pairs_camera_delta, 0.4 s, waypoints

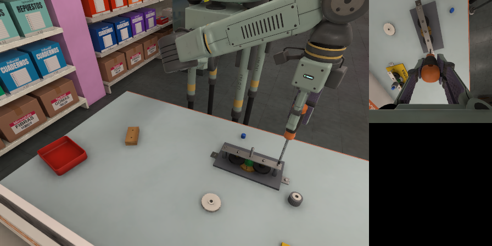R 258 -11 499, 0 78 63, 68 -46 57, 30. Base. Camera 520, 0 -78 -63

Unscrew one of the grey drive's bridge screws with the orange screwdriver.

position x=+1 y=-4 z=-3 rotation rx=+0.2 ry=+29.0 rz=+23.4 grip=-29
